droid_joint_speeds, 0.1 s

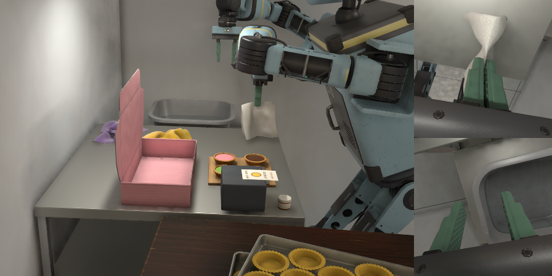R joints -37 114 77 108 111 -94 -46, 443 -337 244, 0 13 -99, 100 -2 0, 44. L joints 120 -7 -90 98 96 -89 103, 334 -119 139, 0 1 -100, -2 -100 -1, 2. Torso joints 435. Base. Camera 501 1438 580, 0 -94 -35, -100 -1 3

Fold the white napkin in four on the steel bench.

[0.00, 0.01, 0.00, 0.00, 0.00, 0.00, 0.00, 0.60, -0.07, 0.16, -0.04, 0.23, -0.15, 0.16, 0.07, 1.00, 0.000, 0.000, 0.000, 0.00]
